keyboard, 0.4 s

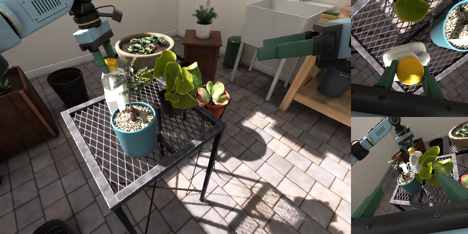R 177 141 332, -86 34 38, 46 22 86, 110. L -217 282 529, 18 98 -4, -21 0 -98, 46. Camera 497, 0 70 71, 100 0 0

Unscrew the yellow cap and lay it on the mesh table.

L> a11 f2 s12 e15 x10
